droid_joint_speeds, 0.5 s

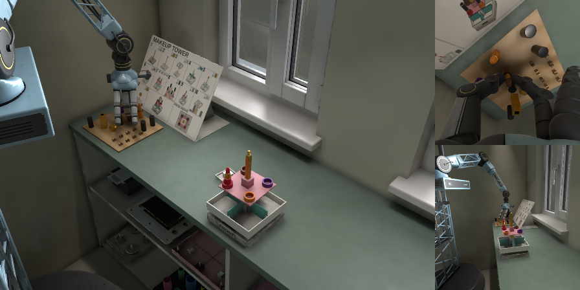R joints -72 70 -29 97 58 32 114, 471 491 68, -2 -5 -100, -31 -95 5, 10, tips 0 -17 176, 30 119 162, 0 17 178, -30 121 160. Torso joints 710. Base. Camera 165 -1034 1009, 33 73 -59, 91 -41 0

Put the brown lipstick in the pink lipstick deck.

[0.05, -0.25, -0.15, 0.31, 0.10, 0.07, 0.20, 1.00, 0.000, 0.003, -0.001, 0.000, -0.019, 0.017, 0.000, -0.007, -0.003, 0.000, -0.022, 0.014, 0.000, 0.000, 0.000, 0.000]
